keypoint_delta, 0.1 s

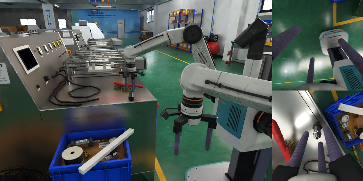R -39 406 1139, 0 100 0, 41 0 -91, 50. L 182 397 523, 0 100 0, -20 0 98, 116. Camera 1252, 0 34 94, 100 1 0

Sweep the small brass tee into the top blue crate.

R500518500500499501500499501 L500500500500500500500500500
